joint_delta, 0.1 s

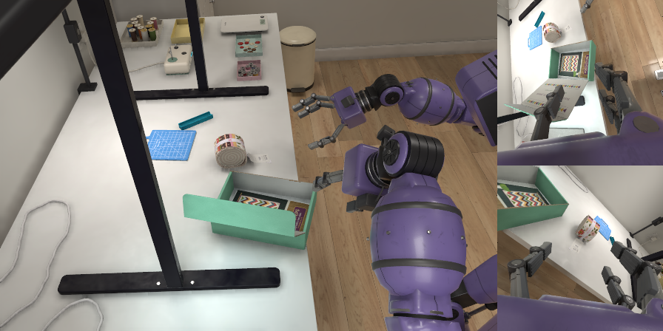R joints 2 39 39 134 52 -49 155, 504 -429 121, 90 4 -44, 25 -88 42, 106. L joints 93 57 -31 137 -103 86 -3, 484 -37 260, 32 -54 -78, -93 -1 -37, 67. Torso joints 316. Camera 628 599 896, 3 -75 -66, -100 0 -6

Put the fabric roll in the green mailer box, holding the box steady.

R641497489447469346554500 L558438398502409562534495 T501
